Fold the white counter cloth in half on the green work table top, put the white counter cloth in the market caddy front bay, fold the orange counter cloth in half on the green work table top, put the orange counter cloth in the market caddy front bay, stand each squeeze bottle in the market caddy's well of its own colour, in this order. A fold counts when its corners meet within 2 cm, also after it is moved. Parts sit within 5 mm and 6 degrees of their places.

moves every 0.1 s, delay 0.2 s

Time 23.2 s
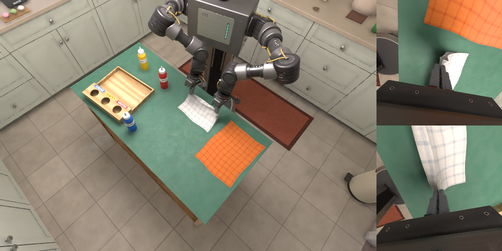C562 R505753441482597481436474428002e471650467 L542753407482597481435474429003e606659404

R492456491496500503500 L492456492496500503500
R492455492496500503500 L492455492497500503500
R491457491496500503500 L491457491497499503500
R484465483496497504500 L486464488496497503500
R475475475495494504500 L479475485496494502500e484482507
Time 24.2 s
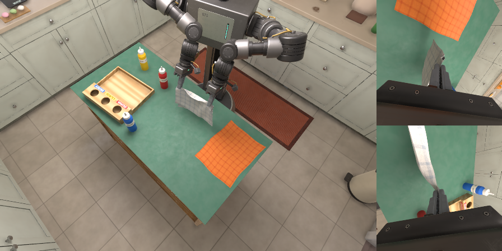C562 R483720418476587458452452427002e460630481 L523720393478590462451456424003e598640412

R467489467492490504500 L474490482495490502500
R473492474494492503500 L478492486496492501500
R480494481496494502500 L484494490497494501500
R490497489497497501500 L492496494
hold
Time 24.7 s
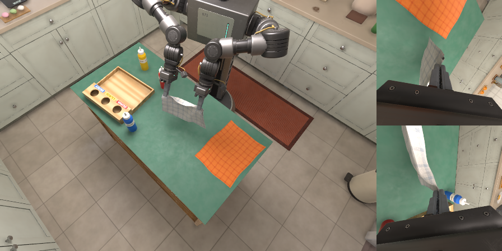C562 R469716404479581446465442426002e450632484 L512715385482587454464451421003e584638415

hold
R501499500
hold
hold
hold
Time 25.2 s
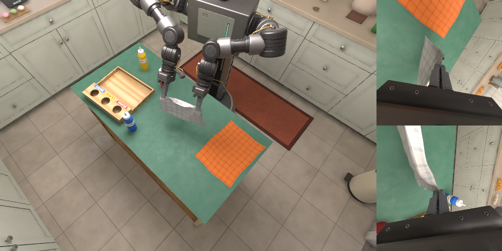C562 R469716404479581445465441427002e449632485 L512715385482587454464450421003e583638415

hold
hold
hold
hold
hold
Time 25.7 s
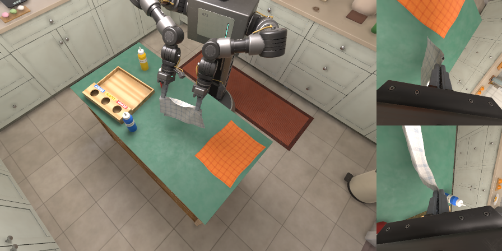C562 R469715404479581445465441427002e449632485 L512715385482587454464450421003e583638415

hold
hold
hold
hold
hold
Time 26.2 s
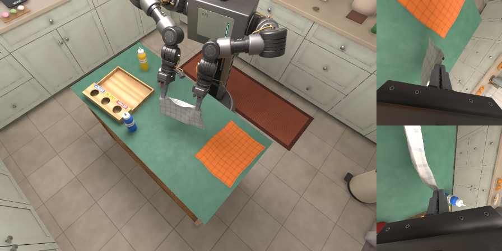C562 R469715404479581445465441427002e449632485 L512715385482587454464450421003e583638415

hold
hold
hold
hold
hold
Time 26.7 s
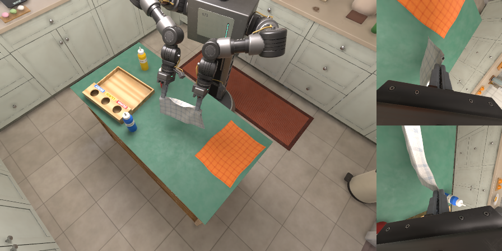C562 R469715404479581445465441427002e449632485 L512715385482587454464450421003e583638415

hold
hold
hold
hold
hold
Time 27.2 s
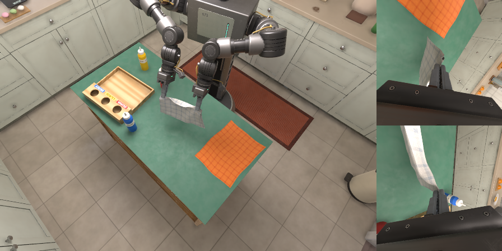C562 R469716404479581445465441427002e449632485 L512715385482587454464450421003e583638415

hold
hold
hold
hold
hold
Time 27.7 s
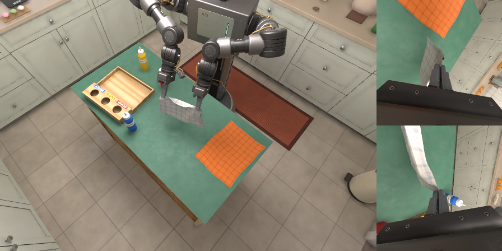C562 R469716404479581445465441427002e449632485 L512715385482587454464450421003e583638415

hold
hold
R501500501501500500500
R504501505504503498500 L500502499503504498500
R508504510508507495500 L502504498506508497500
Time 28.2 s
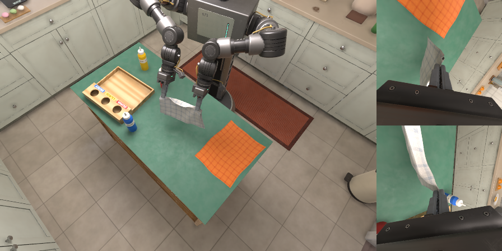C562 R469716404479581446465442427002e449632485 L512715385482587454464450421003e583638415

R515508516512512493500 L507508497509511495500
R523512520515515492500 L512512498511514494500
R526513522517515492500 L514514498512516493500
R525513521516514492500 L513513498512515493500e504505497
R518509517513512493500 L507509498510512495500
